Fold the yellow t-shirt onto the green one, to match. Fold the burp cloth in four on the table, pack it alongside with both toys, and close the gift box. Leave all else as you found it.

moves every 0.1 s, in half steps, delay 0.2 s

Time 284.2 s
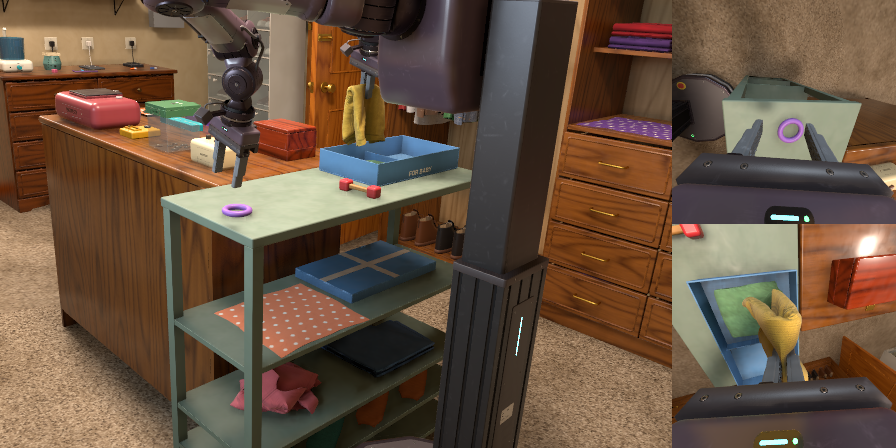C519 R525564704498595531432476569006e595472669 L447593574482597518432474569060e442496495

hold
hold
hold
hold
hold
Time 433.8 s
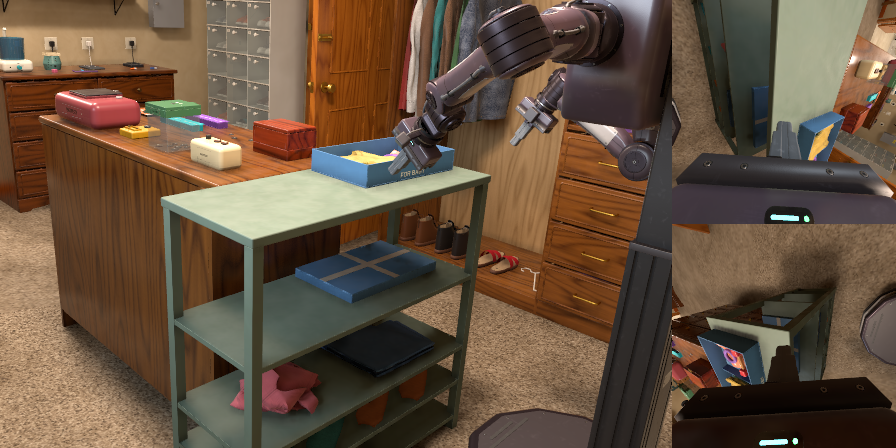C519 R635593707455586525561550439000e693584626 L538592607461574555447433553000e570513497

hold
hold
R504500498 L504500498
R504506498e500508500 L504504498e500508500
R503514500e500516503 L504512498e499516502
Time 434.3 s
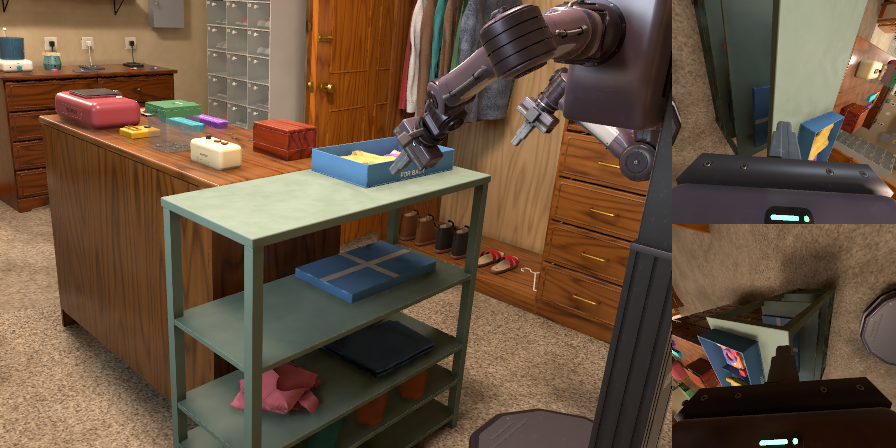C519 R636593707455586525561550439000e693584626 L538592607461574555447433553000e570513497

R503524500e500526503 L503522500e499524502
R503532500e500534503 L502530501e499532502
R503538500e500540503 L502538501e499540502
R503544500e494540498 L503544500e496542502
R503552500e485538487 L503550500e493540505
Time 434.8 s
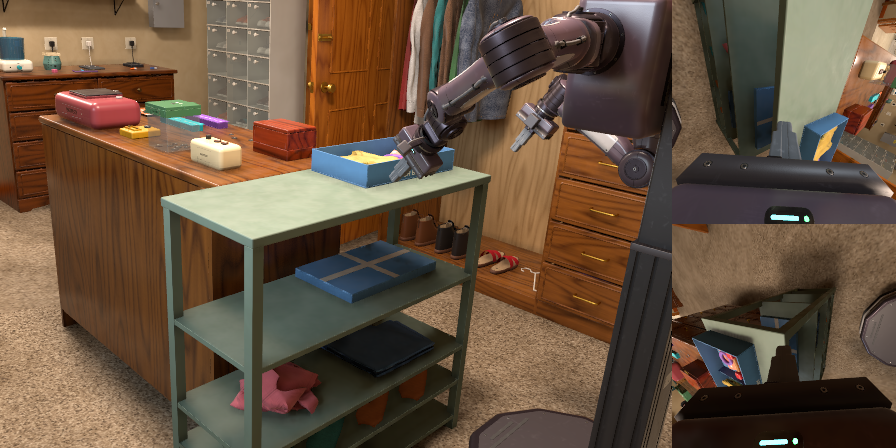C519 R636599707455586525561550439000e693589626 L539598607461574555447433553000e570518497

R503546500e490538494 L503544500e495540503
R503538500e499540502 L503538500e499538502
R504536501e502540504 L503536500e499538502
R504540501e499540502 L506538500e499540502
R503538500e502540504 L503536500e500540500
